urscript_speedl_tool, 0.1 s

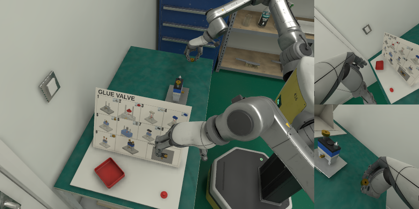R 224 819 1044, 0 100 0, -99 0 12, 16, tips 16 33 134, 26 66 136, 6 65 135, -11 47 60. L 82 549 298, 0 100 0, 97 0 -23, 104, tips 9 10 133, 25 -112 135, 7 -113 135, -11 -113 131. Base. Camera 963, 2 77 64, 100 -2 0

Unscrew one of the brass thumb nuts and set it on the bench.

speedl(in_tool([-0.009, -0.004, 0.215, 0.00, 0.00, 0.00]), a=5) # right
rq_move(251) # right
set_thumb([0.000, 0.013, -0.005]) # right
set_index([0.000, 0.000, 0.000]) # right
set_middle([0.000, 0.000, 0.000]) # right
set_ring([0.000, 0.000, 0.000]) # right
speedl(in_tool([0.004, -0.002, 0.000, 0.00, 0.00, 0.00]), a=5) # left
rq_move(0) # left
set_thumb([0.000, 0.000, 0.000]) # left
set_index([0.000, 0.000, 0.000]) # left
set_middle([0.000, 0.000, 0.000]) # left
set_ring([0.000, 0.000, 0.000]) # left
set_base([0.000, 0.000, 0.00])
